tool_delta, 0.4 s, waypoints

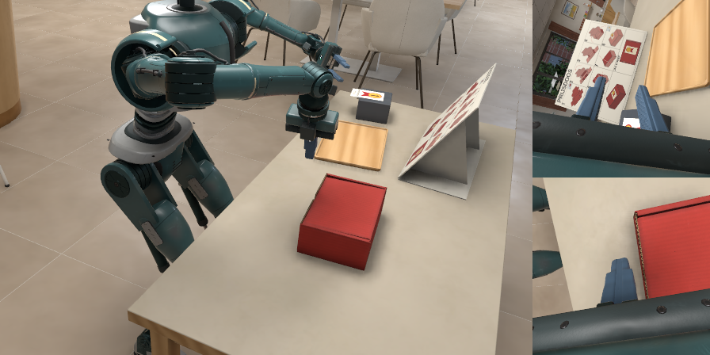R 143 576 1064, 8 96 25, 95 0 -31, 0. L 300 586 1668, 46 15 -87, -28 96 2, 41. Base. Camera 746, 4 52 85, 100 -7 0

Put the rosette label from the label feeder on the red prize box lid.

R499500501500500501500 L433544442511496518494 B500500500
